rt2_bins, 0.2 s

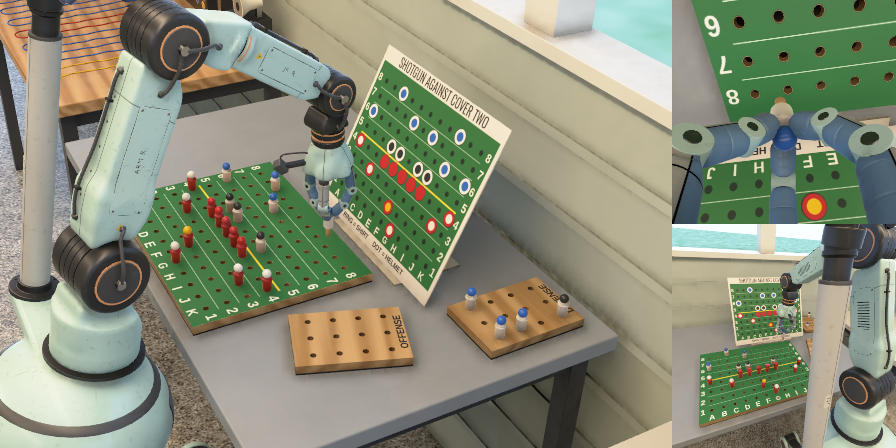R 406 84 135, 2 3 -100, 61 79 4, 9, tips 0 -12 145, 11 6 146, -11 6 145. Base. Camera -284 -1264 1092, 39 74 -55, 89 -46 1

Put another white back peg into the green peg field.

0 120 163 127 127 127 125 218 128 128 128 128 128 128 128 128 128 128 128 128
